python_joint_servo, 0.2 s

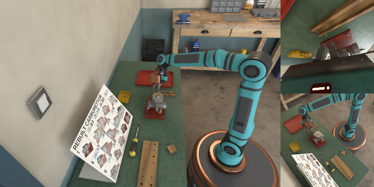R joints 17 3 108 36 79 -111, 655 -48 49, 6 59 -81, -99 11 0, 16. Camera 338 846 871, 33 -67 -66, -91 -41 -4
arm.servo_j([0.299, 0.053, 1.893, 0.631, 1.374, -1.940])
arm.gripper.move(0.016)

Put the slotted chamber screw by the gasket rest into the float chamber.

arm.servo_j([0.300, 0.055, 1.940, 0.664, 1.311, -1.943])
